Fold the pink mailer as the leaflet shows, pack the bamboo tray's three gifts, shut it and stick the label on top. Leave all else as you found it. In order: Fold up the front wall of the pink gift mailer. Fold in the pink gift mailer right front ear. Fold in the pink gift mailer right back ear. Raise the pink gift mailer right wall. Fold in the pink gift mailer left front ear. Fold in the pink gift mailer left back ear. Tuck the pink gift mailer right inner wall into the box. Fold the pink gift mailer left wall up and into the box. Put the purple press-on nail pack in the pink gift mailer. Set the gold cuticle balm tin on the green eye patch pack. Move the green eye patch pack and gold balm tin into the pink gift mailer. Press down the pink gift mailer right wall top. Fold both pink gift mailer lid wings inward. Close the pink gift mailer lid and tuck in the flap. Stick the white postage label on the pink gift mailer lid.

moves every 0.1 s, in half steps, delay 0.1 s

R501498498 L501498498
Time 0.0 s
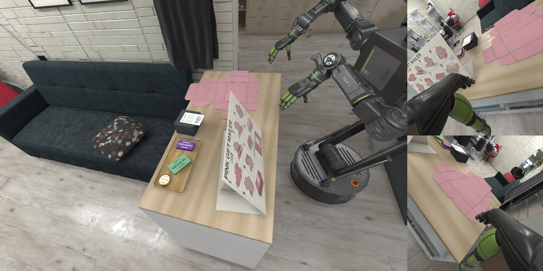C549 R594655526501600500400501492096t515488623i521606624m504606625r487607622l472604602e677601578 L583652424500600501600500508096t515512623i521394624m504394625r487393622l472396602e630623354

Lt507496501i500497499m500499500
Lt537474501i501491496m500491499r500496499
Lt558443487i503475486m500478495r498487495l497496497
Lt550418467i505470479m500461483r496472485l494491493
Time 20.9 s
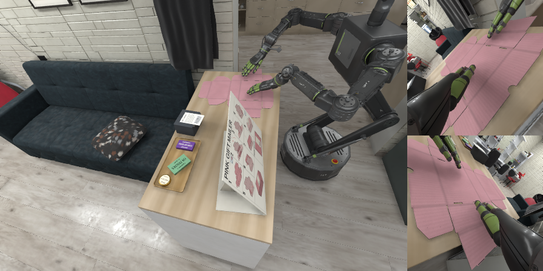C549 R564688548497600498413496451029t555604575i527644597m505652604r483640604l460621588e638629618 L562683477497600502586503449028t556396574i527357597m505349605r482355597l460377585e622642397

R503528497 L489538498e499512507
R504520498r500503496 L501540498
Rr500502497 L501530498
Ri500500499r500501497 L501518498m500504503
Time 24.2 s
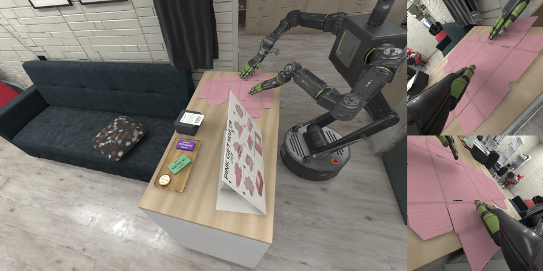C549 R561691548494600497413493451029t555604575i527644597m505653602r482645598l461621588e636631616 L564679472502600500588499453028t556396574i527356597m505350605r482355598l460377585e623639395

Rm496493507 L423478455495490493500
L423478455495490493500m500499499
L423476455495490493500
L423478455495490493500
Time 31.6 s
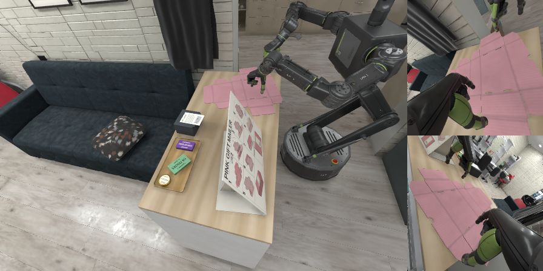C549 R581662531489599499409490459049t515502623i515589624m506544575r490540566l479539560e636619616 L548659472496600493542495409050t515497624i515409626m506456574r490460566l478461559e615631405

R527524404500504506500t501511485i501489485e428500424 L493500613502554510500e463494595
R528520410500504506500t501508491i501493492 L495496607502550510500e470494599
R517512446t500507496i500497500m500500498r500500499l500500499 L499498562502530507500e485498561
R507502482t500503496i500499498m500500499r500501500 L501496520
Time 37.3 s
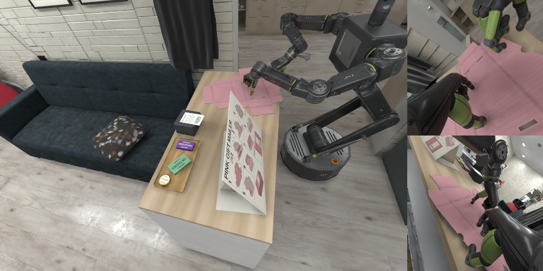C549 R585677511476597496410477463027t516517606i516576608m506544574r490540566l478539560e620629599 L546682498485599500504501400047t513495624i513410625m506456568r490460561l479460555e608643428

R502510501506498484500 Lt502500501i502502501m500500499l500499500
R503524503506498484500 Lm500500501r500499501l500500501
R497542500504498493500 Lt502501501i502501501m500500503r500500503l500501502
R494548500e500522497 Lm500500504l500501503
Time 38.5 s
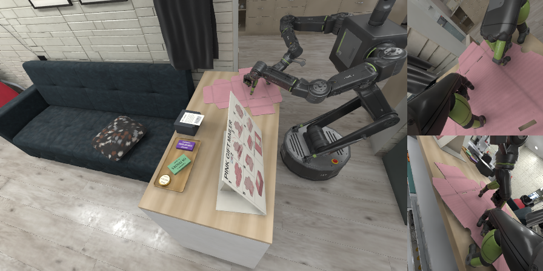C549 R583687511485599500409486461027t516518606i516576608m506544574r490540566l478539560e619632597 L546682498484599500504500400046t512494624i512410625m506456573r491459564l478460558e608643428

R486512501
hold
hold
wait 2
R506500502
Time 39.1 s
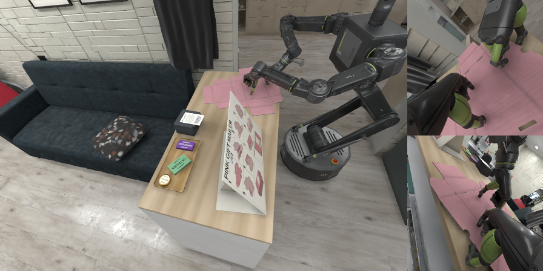C549 R582687511485599500409486461027t516517607i516576608m506544574r490540566l478539560e619632597 L546682498484599500504501400045t512494624i512410625m506456573r491459565l478460558e608643428

R519492503 Ll501500501
R517500502t500499500
R508514499
R493514499
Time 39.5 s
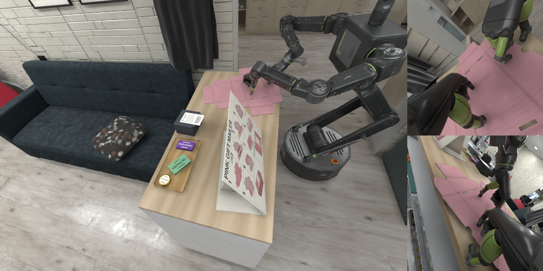C549 R585687511485599499409486461027t516518607i516576608m506544574r490540566l478539560e619632598 L546682498485599500504501400046t513494624i513410625m506456573r491459565l479460559e608643428

R482512500
R473512501
R472512499
R479512500
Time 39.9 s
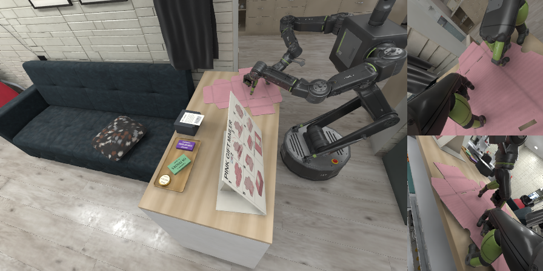C549 R583687511485599500409486461027t516517606i516576608m506544574r490540566l478539560e619632597 L546682498484599500504501400045t512494624i513410625m506456573r491459565l479460559e608643428

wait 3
Rt499501500
hold
hold
R492504501t499502499e500496500
R492496501e500490503
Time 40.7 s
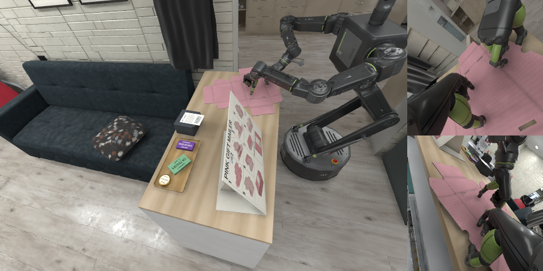C549 R582687511485599500409486461028t517517607i516576608m506544574r490540566l478539560e619632597 L546682498484599500504501400045t512493624i512410625m506456573r491459565l479460559e608643428

R492486501498500506500t498502499
R492474501496500510500
R486462501494500513500
R479454500493500518500t498502499
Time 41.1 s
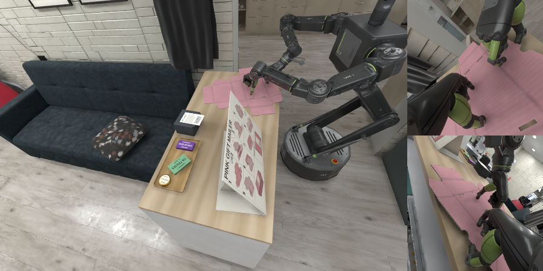C549 R582684511482598498409483461028t517517607i516576608m506544574r490540566l478539560e619631598 L546682498485599500504501400046t512494624i513410625m506456573r491459565l479460559e608643428

R470452498491500519500
R466452500493502518500
R486462501
R513478500500500500500e502480501
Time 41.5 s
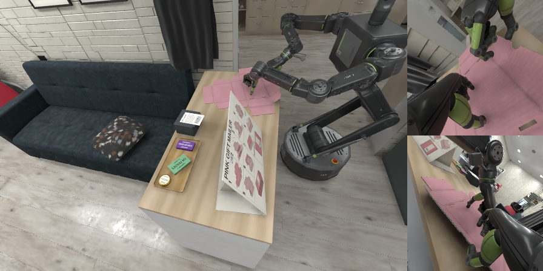C549 R577674511469595493412469463028t517517607i516576608m506544574r490540566l478539560e621629600 L546682498485599500504501400046t512494624i513410625m506456573r491459565l479460559e608643428

R533506499505498491500t498502499
R540536500506500484500t500499500
R527530499505500488500t501499501
R508512499
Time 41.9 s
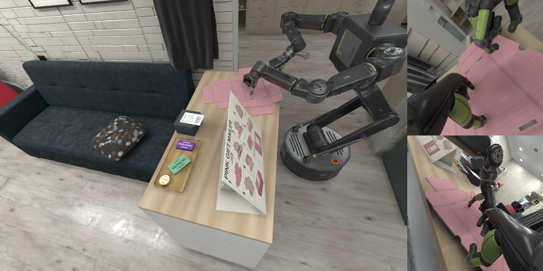C549 R584677511476597495410476462026t515519606i516576608m506544574r490540566l478539560e620629600 L546682498485599500504501400046t513494624i513410625m506456573r491459565l479460559e608643428

Rt501499500
hold
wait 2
R496500499
R494500498
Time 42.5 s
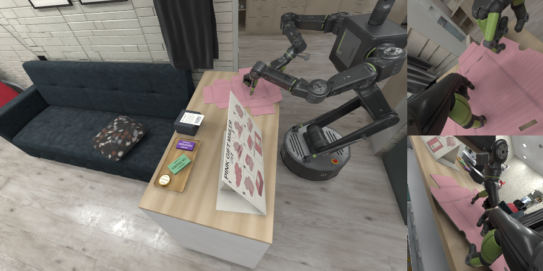C549 R585677511476597496411477462027t516518606i516576608m506544574r490540566l478539560e620629600 L546682498485599500504501400046t513494624i513410625m506456573r491459565l479460559e608643428

hold
hold
hold
R495530512495506496500
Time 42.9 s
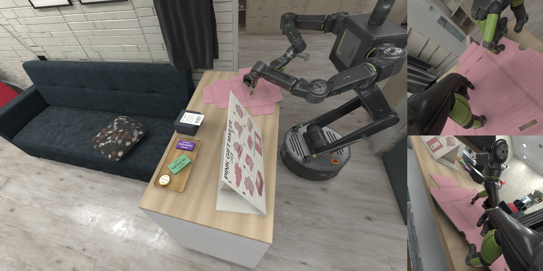C549 R584677511476597496411477462027t516518606i516576608m506544574r490540566l478539560e620629599 L546682498485599500504501400046t513494624i513410625m506456573r491459565l479460559e608643428

R491554526492512491500
R478540534494510492500
R466508534e519494527
R462482528499500504500e516478522
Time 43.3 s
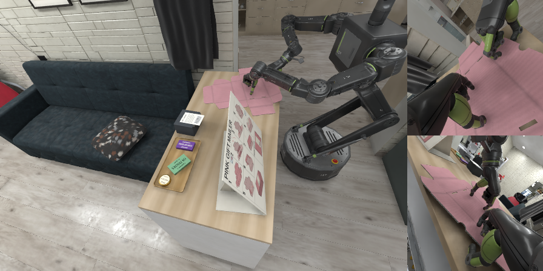C549 R580685517481598493407480469027t516517606i516576608m506544574r490540566l478539560e624632604 L546682498485599500504501400046t513494624i513411625m506456573r491459565l479460559e608643428

R466466521498500509500e514480517
R465458512493500518500
R465456504491500526500
R460462500491500532500
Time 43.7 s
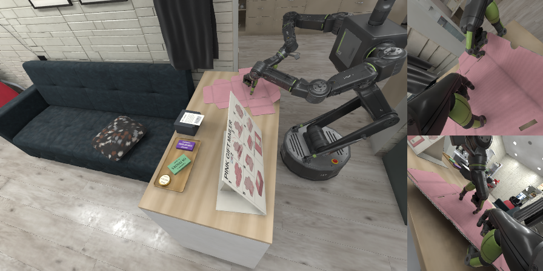C549 R574678520471595490410469469029t517516607i516576608m506544574r490540566l478539560e626630607 L546682498485599500504501400046t513494624i513410625m506456573r491459565l479460559e608643428

R456468499490500533500t498502499
R448480500491500529500
R440490499493500523500
R438504499494500516500t497503499e492516488
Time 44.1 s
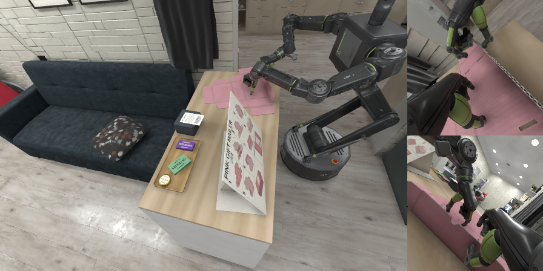C549 R562671520449585483420447472029t517516607i516576608m506544574r490540566l478539560e628636608 L546682498485599500504501400046t512494624i513410625m506456573r491459565l479460559e608643428

R442516497496500510500
R462514499
R489504498t498502499
R518490500500500500500
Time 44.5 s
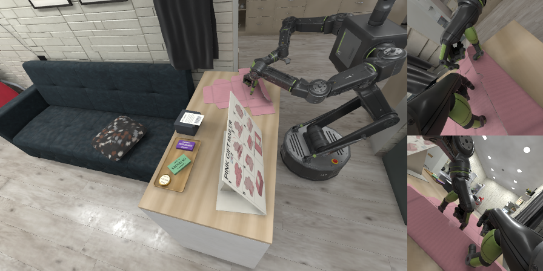C549 R555673520446582482422443473028t516517607i516576608m506544574r490540566l478539560e627638607 L546682498485599500504501400046t512494624i513410625m506456573r491459565l479460559e608643428

R545486500501500496500
R560496501504500490500
R562510501506500484500t500499500e508482512
R557526499507500477500
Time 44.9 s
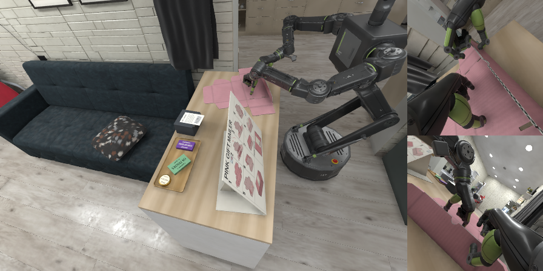C549 R565672520450585483420447473025t514519606i516576608m506544574r490540566l478539560e629637609 L546682498485599500504501400046t513494624i513410625m506456573r491459565l479460559e608643428

R547534498508500475500t501499501
R528526498506500484500t502499501
hold
Rt501499500
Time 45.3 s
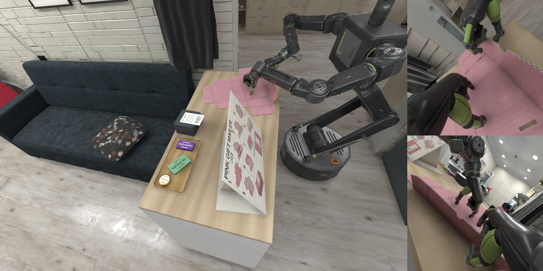C549 R575677520461591487414459471027t516518606i516576608m506544574r490540566l478539560e629635610 L546682498485599500504501400046t513494624i513411625m506456573r491459565l479460559e608643428

hold
R493498499
R476486497499500502500
R457472497498500506500
R449472498495500515500
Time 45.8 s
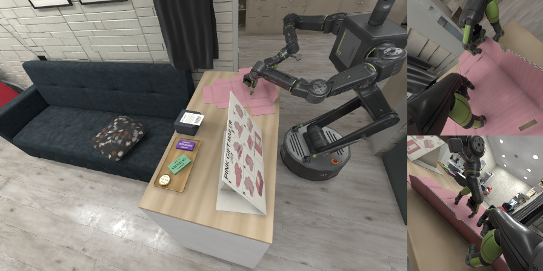C549 R572676520461591487414459471027t516518606i516576608m506544574r490540566l478539560e628634609 L546682498485599500504501400046t513494624i513411625m506456573r491459565l479460559e608643428

R446480501493500523500
R443494498492500522500e498518496
R440508499494500516500
R443524498498500509500t499501500
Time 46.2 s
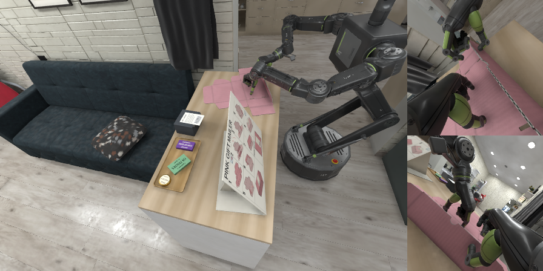C549 R561672520449584482420446473028t517517607i516576608m506544574r490540566l478539560e628636608 L546682498485599500504501400046t512494624i513411625m506456573r491459565l479460559e608643428

R449530498
R467522498
R486514498t499501500
R514496499
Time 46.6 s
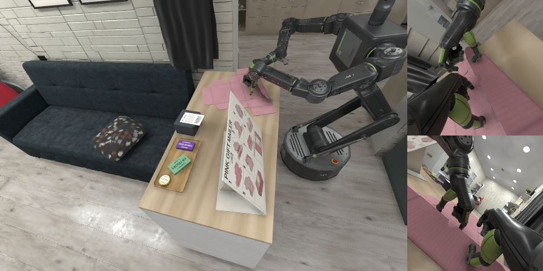C549 R552675520446582481422443474027t516518606i516576608m506544574r490540566l478539560e626639606 L545682498484599500504501400047t511494624i512410625m506456573r491459565l479460559e608643428

R543482500501500498500e513488516
R565484501504500493500e514478520 L504538493
R575498502505500485500t500499500e513480516
R569522499507500477500t500499500
